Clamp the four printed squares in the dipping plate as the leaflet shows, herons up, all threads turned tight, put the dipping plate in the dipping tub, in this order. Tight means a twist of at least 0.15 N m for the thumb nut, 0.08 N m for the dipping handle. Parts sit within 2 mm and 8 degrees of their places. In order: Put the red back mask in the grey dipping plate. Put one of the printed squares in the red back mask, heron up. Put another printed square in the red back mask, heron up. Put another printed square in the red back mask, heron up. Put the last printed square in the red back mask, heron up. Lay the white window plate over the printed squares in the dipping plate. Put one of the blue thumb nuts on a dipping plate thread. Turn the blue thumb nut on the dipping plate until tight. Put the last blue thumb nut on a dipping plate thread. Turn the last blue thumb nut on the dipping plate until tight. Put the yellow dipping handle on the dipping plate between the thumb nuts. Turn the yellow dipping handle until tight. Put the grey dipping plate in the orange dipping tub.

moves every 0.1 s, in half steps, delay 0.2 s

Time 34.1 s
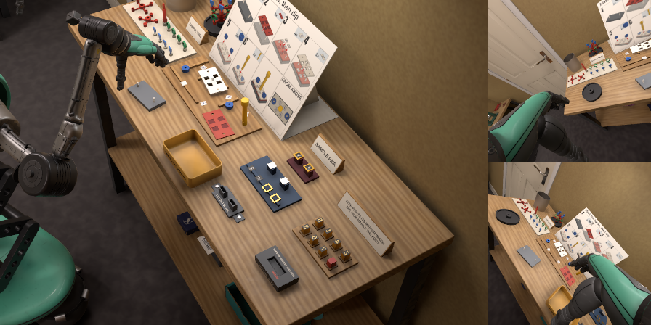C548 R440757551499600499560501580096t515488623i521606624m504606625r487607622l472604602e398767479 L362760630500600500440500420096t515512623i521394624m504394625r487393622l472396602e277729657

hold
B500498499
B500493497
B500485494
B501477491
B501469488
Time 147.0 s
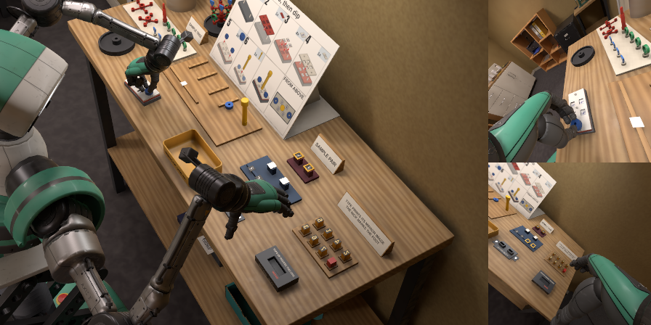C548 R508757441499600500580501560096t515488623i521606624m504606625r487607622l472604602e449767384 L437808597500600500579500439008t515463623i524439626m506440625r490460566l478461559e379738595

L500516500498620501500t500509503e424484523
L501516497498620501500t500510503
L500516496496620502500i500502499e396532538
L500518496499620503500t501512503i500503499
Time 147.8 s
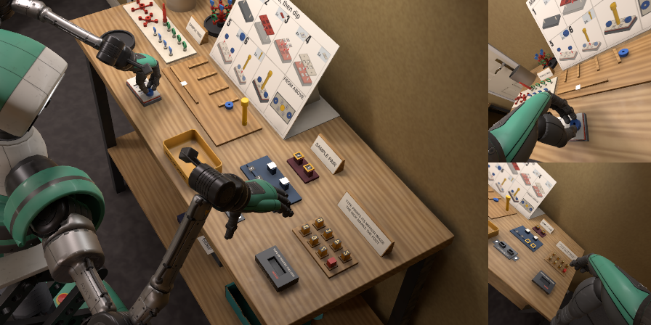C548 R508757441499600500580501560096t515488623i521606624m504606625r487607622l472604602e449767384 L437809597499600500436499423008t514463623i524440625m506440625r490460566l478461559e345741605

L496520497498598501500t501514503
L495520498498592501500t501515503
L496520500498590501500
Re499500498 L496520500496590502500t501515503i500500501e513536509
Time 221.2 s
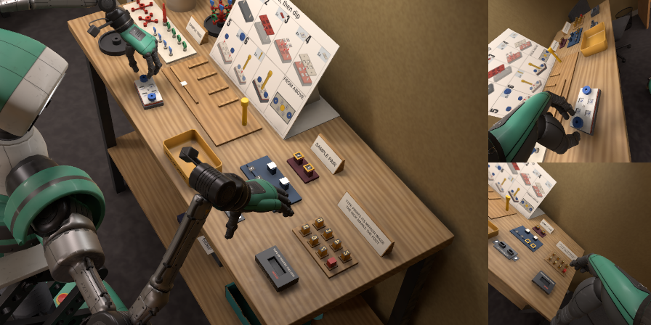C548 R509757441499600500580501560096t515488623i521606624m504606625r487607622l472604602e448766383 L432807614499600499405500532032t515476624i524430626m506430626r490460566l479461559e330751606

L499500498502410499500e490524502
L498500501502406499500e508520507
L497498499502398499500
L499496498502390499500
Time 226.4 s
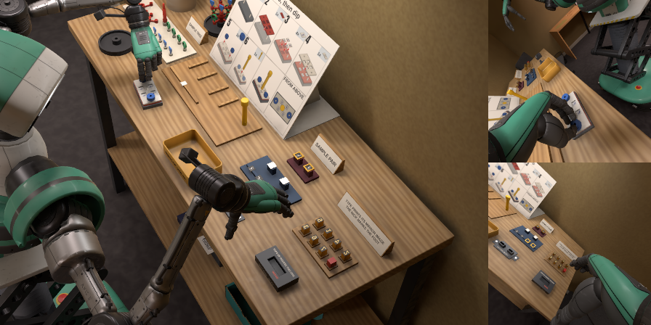C548 R508757441499600500580501560096t515488623i521606624m504606625r487607622l472604602e449767384 L433809612501600500476500597007t515463623i523441625m506442625r490459563l478460557e354758608

L497520499499620503500t500501500i500501500e581496470
L497520499498620501500t500502501m500499500e560476472
L497520499498612501500e539462475
L497518499499574503500t500500501e524474484
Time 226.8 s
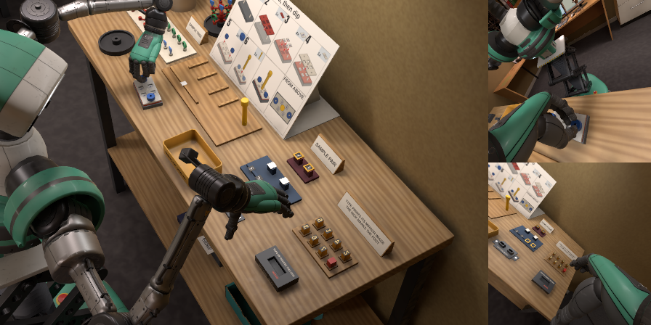C548 R508757441499600500580501560096t515488623i521606624m504606625r487607622l472604602e449767384 L432809612501600500556499583006t515464623i524443625m506444624r490459562l479460556e373756602

Lm500501500e513496494
Lt499500500m500501500r500500499
L500520500498502501500t499501500
Lm500499500
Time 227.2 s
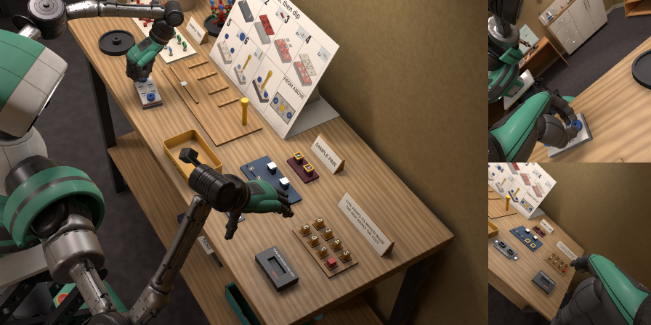C548 R508757441499600500580501560096t515488623i521606624m504606625r487607622l472604602e449767384 L432809611500600501590499543006t516464623i524442625m506443624r490459562l479460556e378750599

Lt499502501r500500501l500500501
L501516502i500500501
L501504502t499504501i500497501m500497501r500500502e503492496
L501490502t499509501i500491501m500491501r500500502l500500502e506480493
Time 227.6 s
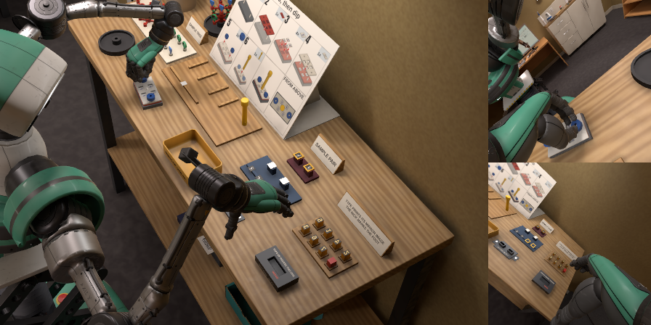C548 R508757441499600500580501560096t515488623i521606624m504606625r487607622l472604602e449767384 L432809611501600501590499543007t516464623i524443625m506443624r490459562l479460556e378750599

L503488501t499512501i501488500m500488500r500500502e507480492
L504490503500492500500i500490500r500500502l500500502e506492495
L501498502500456500500i500495500m500495500e499506503
L502498504500414500500r500501501l500501501
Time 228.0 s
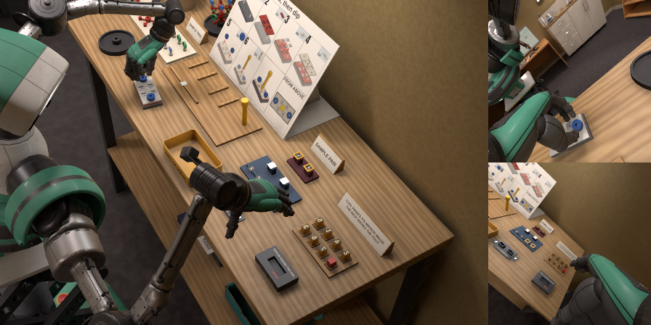C548 R509757442499600500580501560096t515488623i521606624m504606625r487607622l472604602e449767384 L432807612500600500590500543026t515474624i524433625m506433625r490459565l479460558e379747598

L500502504500392500500e464512522
L501502506500388500500
L500500504503386501500
L499500503502386499500
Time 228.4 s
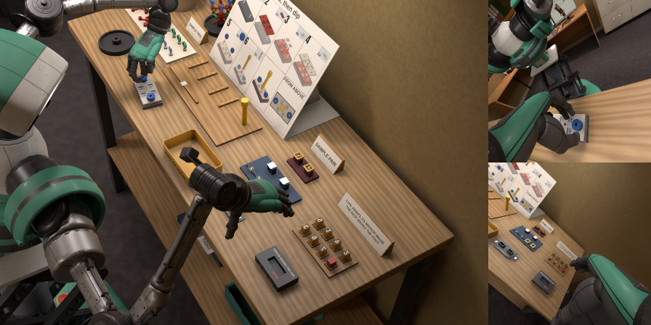C548 R509757441499600500580501560096t515488623i521606624m504606625r487607622l472604602e449767384 L433807612500600500551500586032t515476624i524430626m506430625r490460566l478461560e376749600

L497498504502386499500e386516530
L497498504502386499500
L498498505502384499500
L497496504501386497500e385496501
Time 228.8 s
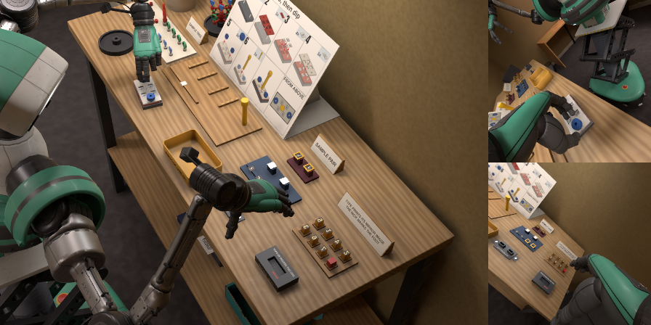C548 R509757441499600500580501560096t515488623i521606624m504606625r487607622l472604602e449767384 L433807613499600500474500596032t515477624i524430626m506430625r490460566l478461560e358751606

L496498502503388496500
L496498500504390498500
L497498499502398499500e429498485
L497498499501408497500
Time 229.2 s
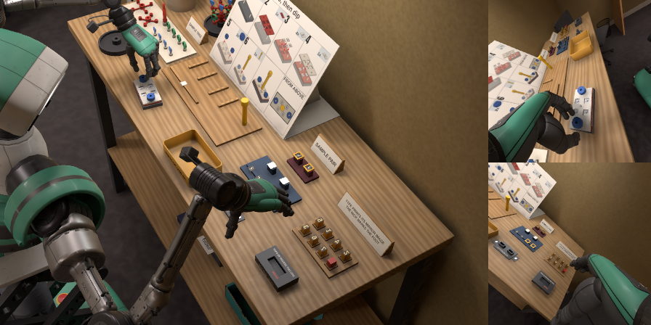C548 R509757441499600500580501560096t515488623i521606624m504606625r487607622l472604602e449767384 L432808614499600500412499548032t515477624i524430626m506430625r490460566l478461560e336751607

L497498499501412497500e465506492
L499498498502410499500e482518500
L499498498502408499500e500520504
L497498499503402501500
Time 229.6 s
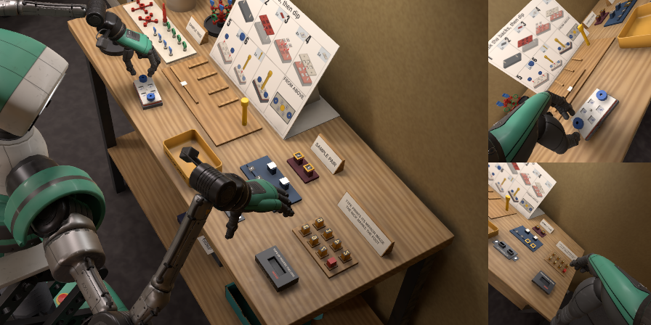C548 R509757441499600500580501560096t515488623i521606624m504606625r487607622l472604602e449767384 L431807614500600499401500485032t515477624i524430626m506430625r490460566l478461560e324752604

L499498498503396501500
L501496497502390499500
L500500496502388499500
L500498496503386501500
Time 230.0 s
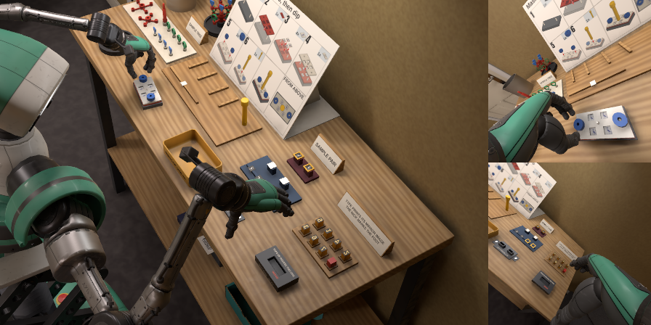C548 R509757441499600500580501560096t515488623i521606624m504606625r487607622l472604602e449767384 L431807613500600499434499425032t515477624i524430626m506430625r490460566l478461560e328753606

L500502496502386504500e615462494
L500500496502386504500e617464485
L500500496501386502500
L501502493499386503500e599490475
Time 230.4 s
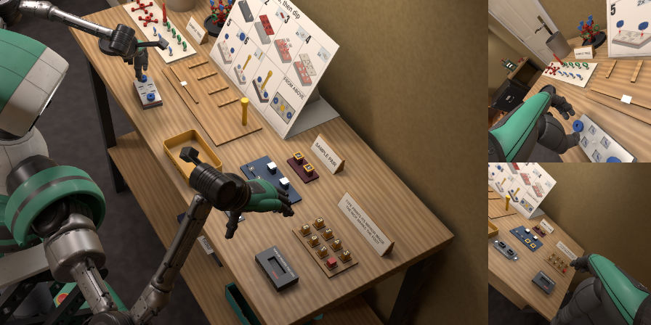C548 R509757442499600500580501560096t515488623i521606624m504606625r487607622l472604602e449767384 L431807613501600499508499400032t515477624i524430626m506430625r490460566l478461560e347747606

Re496498497 L502502495499386503500e591478468
L502498495500418504500e563474470
L501500497501462502500
L500498500
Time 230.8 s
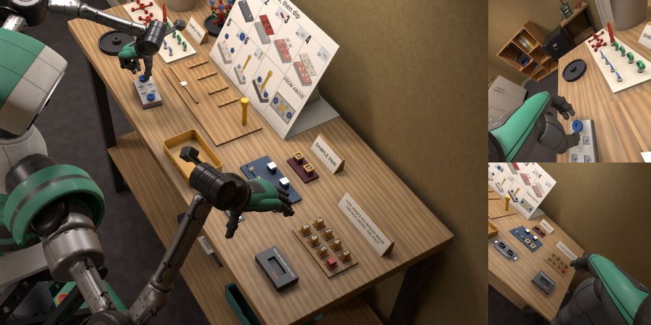C548 R509757441499600500580501560096t515488623i521606624m504606625r487607622l472604602e448766383 L431807612500600500577500436032t515477624i524430626m506430625r490460566l478461560e367742602

hold
L497498499498500501500
L499500498
Lt500496500i500504500m500504500
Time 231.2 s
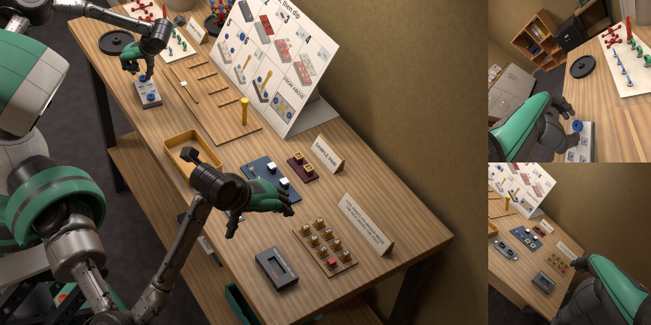C548 R509757441499600500580501560096t515488623i521606624m504606625r487607622l472604602e449767384 L431807612500600500582500442032t515477624i524430626m506430625r490460566l478461560e371741600

L500502500t500495500i500505500m500509500
L499504503t500495500i500506500m500505500
L498504501t500496500i500506500m500505500
L498504501t500496500i500505500m500503500
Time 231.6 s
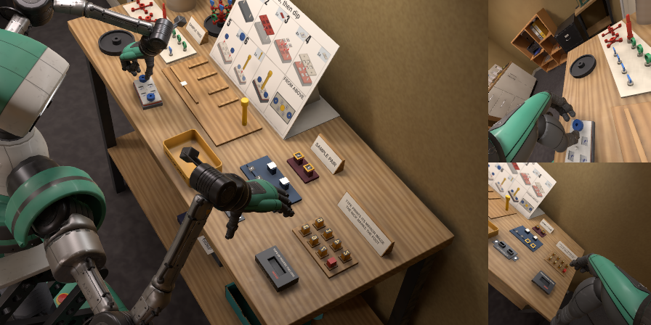C548 R509757441499600500580501560096t515488623i521606624m504606625r487607622l472604602e449767384 L431807612500600499582500443023t515473624i524434626m506436625r490460566l478461560e371741600

Lt500496500
L500504500t500499500
L500510500t501492498i499505499m500504499r500500499l501499499
L500514500t500500499i500501500m501500500r499500500l501500500
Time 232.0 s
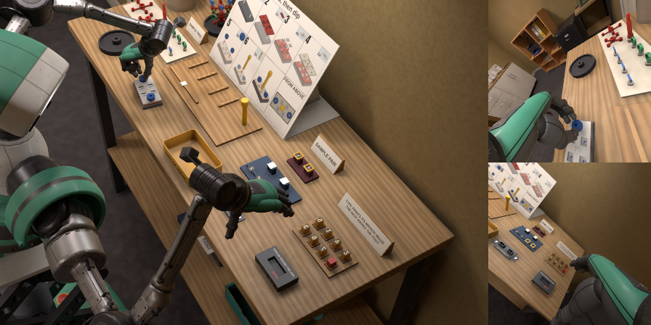C548 R509757441499600500580501560096t515488623i521606624m504606625r487607622l472604602e449767384 L431808612500600499582500443014t515468624i524440626m506439625r490460566l478461560e371742600

L500514500t500500501i500499500m500499500r500500501
L498516501500514500500r500500501
L497516504500556500500t500501501i500501500m500501500
L495516504498596501500t501496499i500504499m500504499r500499498l500499499e439488516
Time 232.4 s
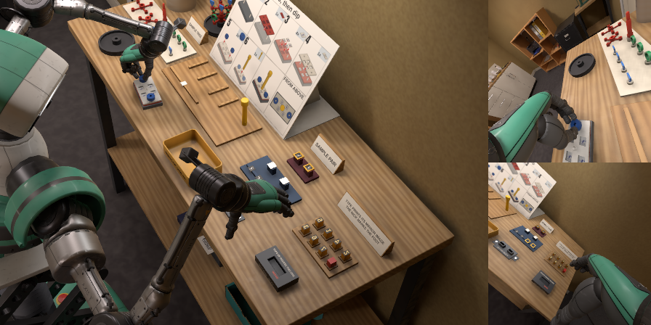C548 R509757441499600500580501560096t515488623i521606624m504606625r487607622l472604602e449767384 L431809612500600500582500442011t515466624i524440625m506440625r490460566l479461560e371742600

L495516504498616501500i499506499m500504499r500500497l500500497e420490518
L496516506498618501500r500500497e403500519
L496516506499620503500t500497499i499504499r500500497l501500497e391530523
L498516505499620503500t500498499i500503499r500500497
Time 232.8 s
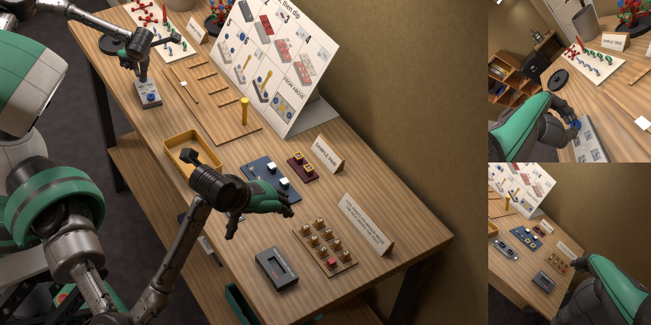C548 R508757441499600500580501560096t515488623i521606624m504606625r487607622l472604602e449767384 L431809612501600500530499404009t515465624i524441626m506441625r490460564l479461558e360740603

L498516505499620503500t500499500i500502500m500501500r500499498l500499498
L498516505498618501500e391562503
L498516505498612501500e410556496
L498518505498606501500t500499500r500500501l500500501e437540492
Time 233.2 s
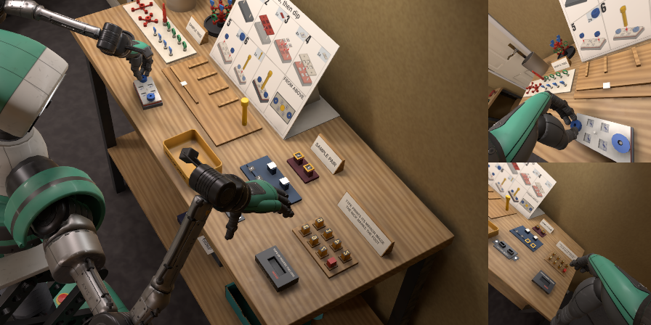C548 R509757441499600500580501560096t515488623i521606624m504606625r487607622l472604602e449767384 L431809613500600499449499414010t516467624i524442626m506442625r490459561l479460555e338746606

L498518505500600500500i500502499e462526494
L498518505498596501500t499500500m500499500r500500502l500500502e484518499
L498518505498592501500i500501499e504510503
L500518504497592499500e520516506
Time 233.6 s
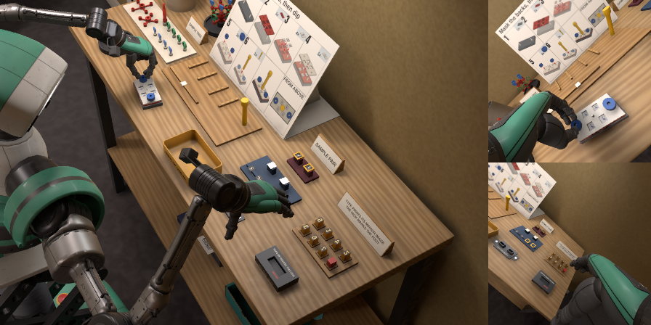C548 R509757441499600500580501560096t515488623i521606624m504606625r487607622l472604602e449767384 L432809613500600500404500471010t516467624i524441626m506442625r490459562l478460556e325754605

L502518504497592499500i499502499r500500501l501501501e534526511
L502518504498600501500t499498500i499504500m500501500
L502520504498610501500t499496499i499505499m500502499r500500498l500500499
L503520501496618502500m500503499l500500498
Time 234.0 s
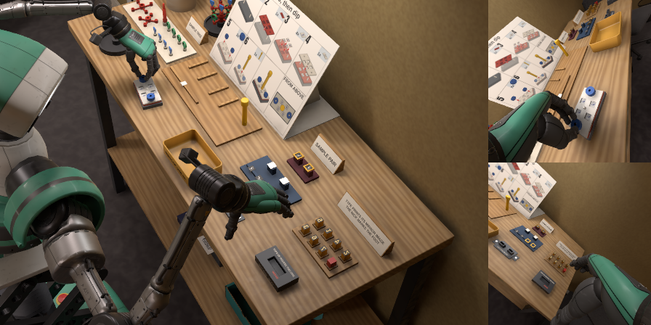C548 R508757441499600500580501560096t515488623i521606624m504606625r487607622l472604602e449767384 L432809613500600500406500534010t517466624i524440625m506442625r490459563l479461557e329757606

L503520501496620502500t498498500m500501500r500500497l500500498e614510503
L502520499496622500500t498499500i499504499r500499498l500499498e621506494
L502520499497620499500e621502485
L502520499498620501500t498500500i499501499m500499500r499500500e614500475
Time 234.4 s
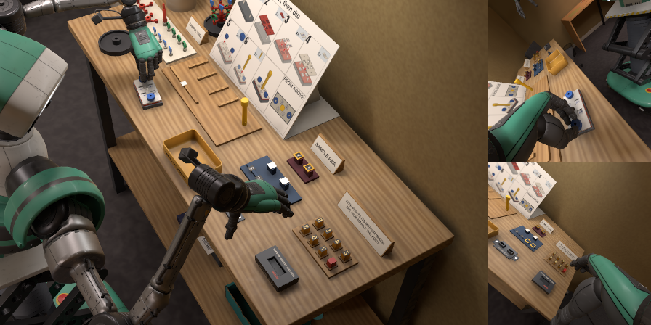C548 R508757441499600500580501560096t515488623i521606624m504606625r487607622l472604602e449767384 L433809613500600500460500592009t517465624i524441626m506443625r490459561l479461555e347759608

L504520498498620501500t498501500i499503499r500500501l501500501e604500468
L504518498498620501500r500501502l501501502e588498467
L503518496498618501500t498498500i499506499m500501500e569476467
L502516499499586503500t499496499i499507498m500503499r500500499l500500499e545470474
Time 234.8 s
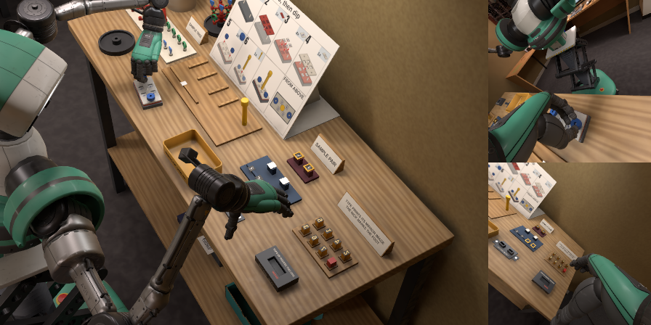C548 R508757441499600500580501560096t515488623i521606624m504606625r487607622l472604602e449767384 L433809612501600500542500591009t517465623i524439626m506442625r490459561l479460555e370758604

L502516499499542503500
Li498507498
Lr500499498l500499499
hold
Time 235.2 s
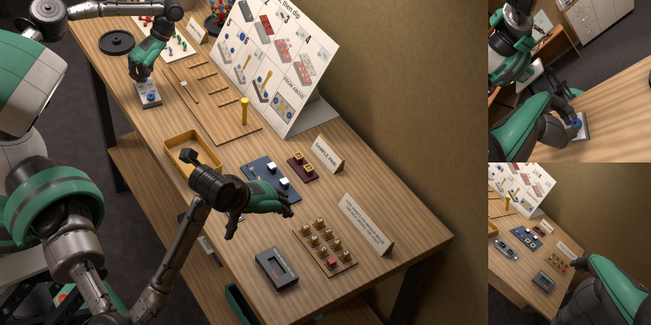C548 R508757441499600500580501560096t515488623i521606624m504606625r487607622l472604602e449767384 L433809612500600500579500561008t518464623i525439626m506443624r490459560l479460555e379753599

L503506501t498499500i499505499m500499500r499500500
L503492501t498505501i499498500m500493501r500501503l501501502e502482495
L501486502t498511502i500492500m500488501r500501505l500502503e502478495
Lt499511502i500490500m500488501r500500504l500501502e500482496
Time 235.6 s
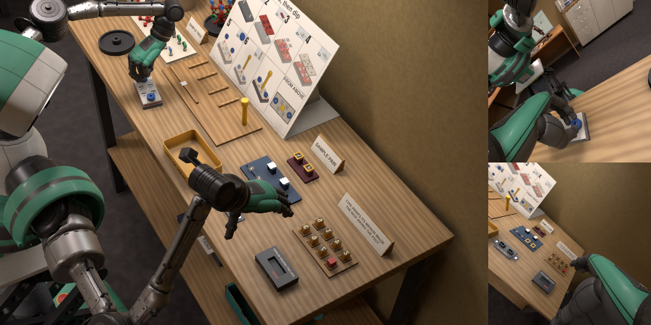C548 R508757441499600500580501560096t515488623i521606624m504606625r487607622l472604602e449767384 L433809612500600500580500560008t517465623i524440626m506443624r490459560l478459554e379753599

L496494502500470500500t499508500m500493500r500500503l500500502
L499498503502426499500r500500502
L500500504502396499500t500501500l500500502e448508527
L500502504502386499500
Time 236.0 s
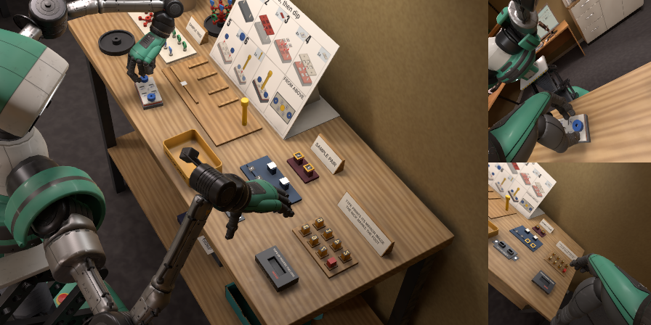C548 R509757441499600500580501560096t515488623i521606624m504606625r487607622l472604602e449767384 L433807612500600500570500571031t515476624i524430626m506430625r490459565l478461557e379750599

L498500505500386500500r500500501
L498500505500386500500l501500501
L498498505502386499500
L497498504502386499500e382494512
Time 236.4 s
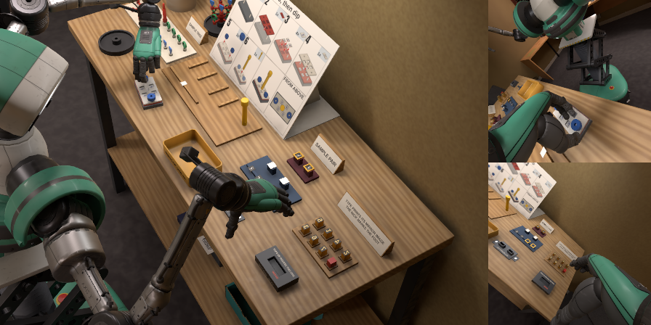C548 R509757441499600500580501560096t515488623i521606624m504606625r487607622l472604602e449767384 L433807613499600500499500600032t515477625i524430626m506430625r490459566l478461559e365751605

L496498502502386499500
L496498502502386499500
L496498502504390498500e405496487
L496498502503398496500
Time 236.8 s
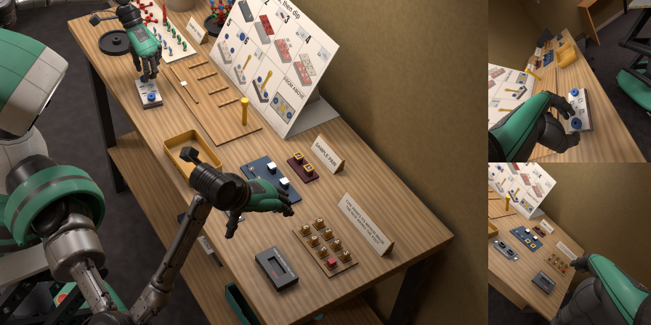C548 R509757441499600500580501560096t515488623i521606624m504606625r487607622l472604602e449767384 L433808614498600500428499569032t515476625i524430626m506430625r490459566l479461559e343751607

L497498499503404496500
L497498499502408499500
L499498498502412499500e479510497
L499498498502410499500e493522503
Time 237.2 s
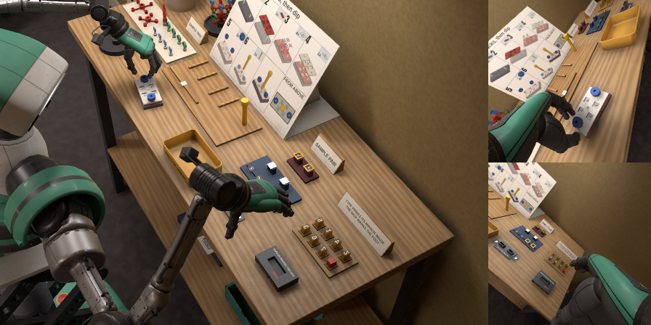C548 R509757441499600500580501560096t515488623i521606624m504606625r487607622l472604602e449767384 L432808614499600500400499505032t515476625i524430626m506430625r490459566l479461559e327750605

L497500499502404499500e511524510
L497498499502398499500
L499498498502392499500
L501498497503388501500
